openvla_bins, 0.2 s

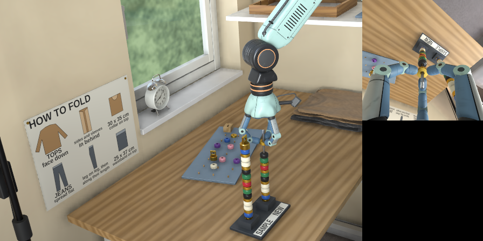R 229 61 1303, 11 91 40, -54 39 -74, 21, tips 0 -19 133, 15 9 132, -16 9 133. Base. Camera 817, -10 -91 -40

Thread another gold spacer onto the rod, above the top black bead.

126 108 121 128 128 128 61 128 125 128 132 130 128 124 131 128 128 128 128
